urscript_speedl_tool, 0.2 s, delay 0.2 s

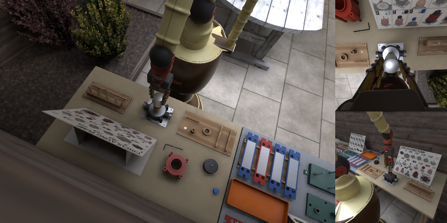R 23 770 427, 0 100 0, -92 0 39, 47. Base. Camera 1756, 8 91 42, 100 -8 0

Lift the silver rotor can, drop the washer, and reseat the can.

speedl(in_tool([-0.001, -0.001, 0.021, 0.00, 0.00, 0.00]), a=5)
rq_move(182)
set_base([0.000, 0.000, 0.00])
